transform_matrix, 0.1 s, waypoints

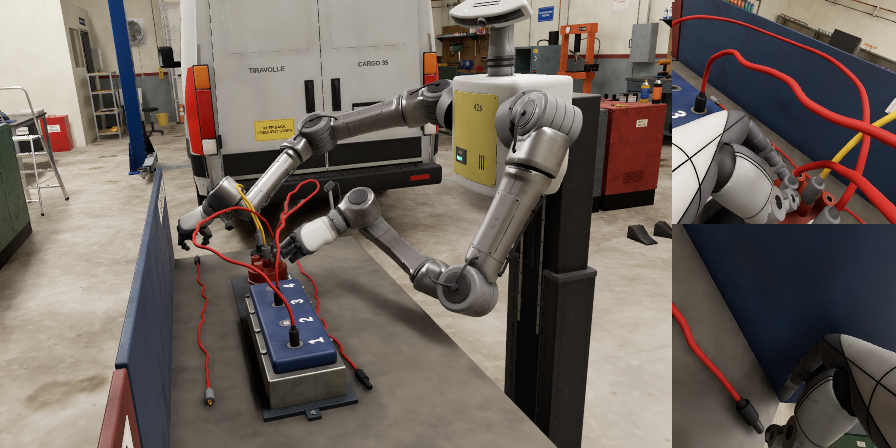R 821 -423 62, -1 -57 -82, 100 -1 0, 18, tips 15 27 134, 16 74 136, 6 47 80, -11 43 71. L 623 -45 141, 64 -54 -55, -65 -76 0, 3, tips 16 -37 133, 17 -64 135, 7 -49 68, -11 -47 60. Base. Camera 809 1255 604, -24 -93 -29, -96 26 -5
right matrix: 0.004 1.000 -0.007 0.821 0.819 -0.007 -0.573 -0.423 -0.573 -0.003 -0.819 0.062; gripper: 0.018; thumb: 0.015 0.027 0.134; index: 0.016 0.074 0.136; middle: 0.006 0.047 0.080; ring: -0.011 0.043 0.071
left matrix: 0.420 -0.647 0.636 0.623 -0.354 -0.762 -0.542 -0.045 0.836 0.002 -0.549 0.141; gripper: 0.003; thumb: 0.016 -0.037 0.133; index: 0.017 -0.064 0.135; middle: 0.007 -0.049 0.068; ring: -0.011 -0.047 0.060
base: 0.000 0.000 0.000

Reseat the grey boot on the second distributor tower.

right matrix: 0.004 1.000 -0.007 0.820 0.819 -0.007 -0.574 -0.423 -0.574 -0.004 -0.819 0.062; index: 0.016 0.075 0.136; ring: -0.011 0.043 0.072
left matrix: 0.410 -0.645 0.645 0.623 -0.354 -0.764 -0.539 -0.045 0.840 -0.007 -0.542 0.142; gripper: 0.000; thumb: 0.021 -0.074 0.115; index: 0.025 -0.026 0.114; ring: -0.011 -0.046 0.061
base: 0.000 0.000 -0.001
